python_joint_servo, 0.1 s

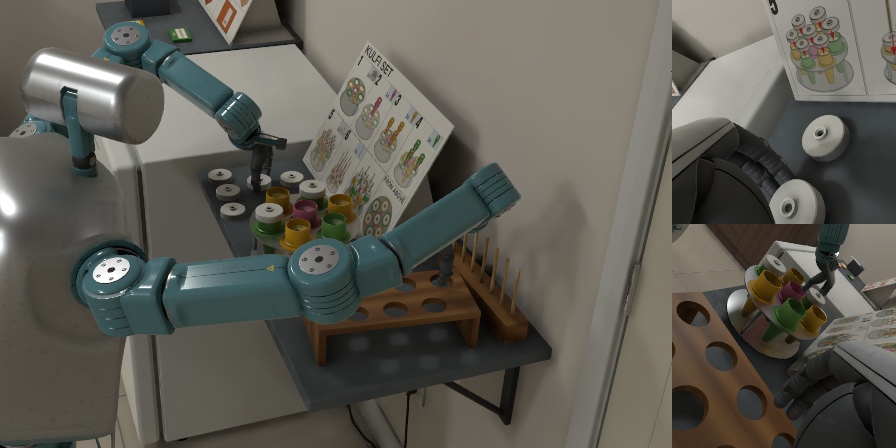R joints 123 40 -85 45 125 -102 -77, 630 -314 132, 0 0 -100, -3 100 0, 48, tips 15 15 124, 21 78 125, 4 78 125. L joints 134 39 -113 112 73 -96 122, 578 239 28, 0 0 -100, -62 -79 0, 43, tips 16 -17 124, 21 -75 125, 4 -75 125. Torso joints 112. Base. Camera -169 -1404 1055, 42 74 -53, 88 -48 3
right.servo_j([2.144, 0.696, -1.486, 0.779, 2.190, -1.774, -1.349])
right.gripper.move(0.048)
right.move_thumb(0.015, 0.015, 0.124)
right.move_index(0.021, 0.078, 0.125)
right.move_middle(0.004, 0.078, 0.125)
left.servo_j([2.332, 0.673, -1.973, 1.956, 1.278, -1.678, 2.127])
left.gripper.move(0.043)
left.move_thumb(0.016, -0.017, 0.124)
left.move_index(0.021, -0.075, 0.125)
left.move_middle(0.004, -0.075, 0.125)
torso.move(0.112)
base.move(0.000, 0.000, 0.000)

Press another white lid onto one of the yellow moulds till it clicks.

right.servo_j([2.142, 0.695, -1.487, 0.776, 2.190, -1.775, -1.351])
right.move_thumb(0.015, 0.014, 0.124)
right.move_index(0.021, 0.077, 0.125)
left.servo_j([2.385, 0.600, -1.912, 1.908, 1.389, -1.768, 2.161])
left.gripper.move(0.028)
left.move_thumb(0.017, -0.039, 0.120)
left.move_index(0.020, -0.062, 0.123)
left.move_middle(0.004, -0.067, 0.123)
